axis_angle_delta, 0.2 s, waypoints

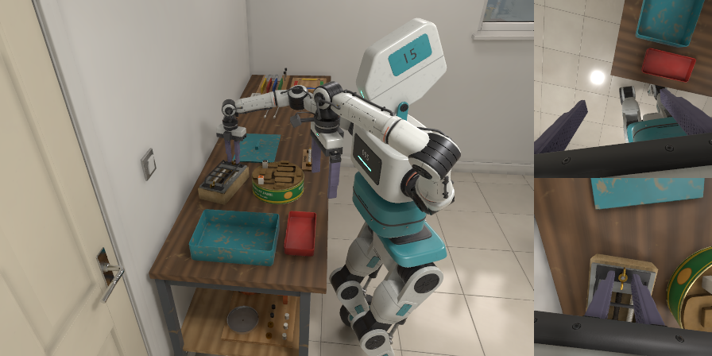R 525 -556 92, 0 0 -100, -82 58 0, 30. L 346 141 387, 0 0 -100, 0 -100 0, 128. Base. Camera 698 1046 1025, -17 -82 -54, -97 22 -3

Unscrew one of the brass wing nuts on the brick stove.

right position: 0.0 0.0 0.0; rotation: -0.49 -0.87 -0.04 0.1; gripper: 0.0
left position: -0.1 0.1 0.0
base: 0.0 0.0 0.0
